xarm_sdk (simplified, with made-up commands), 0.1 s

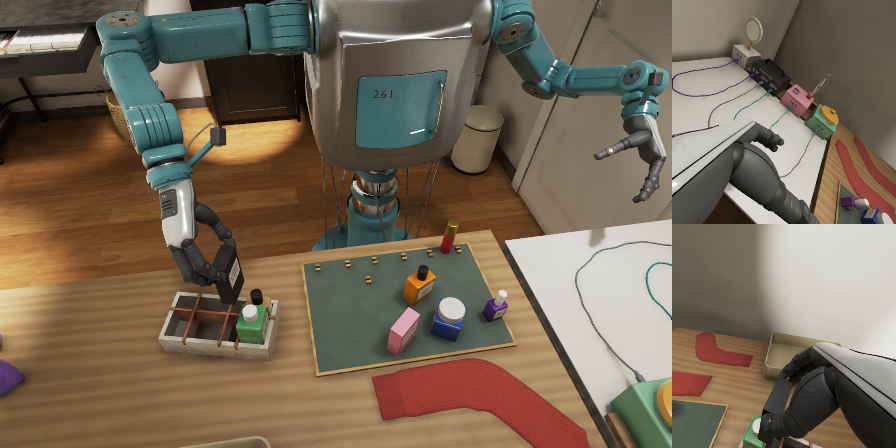R 534 -392 254, 16 47 -87, 95 -31 0, 47, tips 15 14 124, 21 76 125, 4 76 125. L 403 401 208, 43 -81 -41, -68 -58 44, 96, tips 15 12 123, 21 -106 124, 4 -106 125. Base. Camera 983 -286 802, -67 11 -74, 16 99 0
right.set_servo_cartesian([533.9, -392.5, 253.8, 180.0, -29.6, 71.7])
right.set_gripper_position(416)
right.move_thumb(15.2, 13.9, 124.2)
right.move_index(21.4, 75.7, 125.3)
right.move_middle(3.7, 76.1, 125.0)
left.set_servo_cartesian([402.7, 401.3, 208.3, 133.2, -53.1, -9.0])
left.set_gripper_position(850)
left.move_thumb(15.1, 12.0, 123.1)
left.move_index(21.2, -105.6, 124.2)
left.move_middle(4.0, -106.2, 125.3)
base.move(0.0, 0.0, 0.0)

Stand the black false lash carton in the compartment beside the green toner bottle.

right.set_servo_cartesian([534.5, -411.2, 212.0, 179.9, -29.2, 75.0])
right.set_gripper_position(284)
right.move_thumb(16.0, 25.2, 123.1)
right.move_index(21.2, 68.5, 124.3)
right.move_middle(3.8, 72.4, 124.2)
left.set_servo_cartesian([403.1, 401.4, 207.8, 133.2, -53.0, -9.0])
base.move(-0.1, -0.2, 0.0)
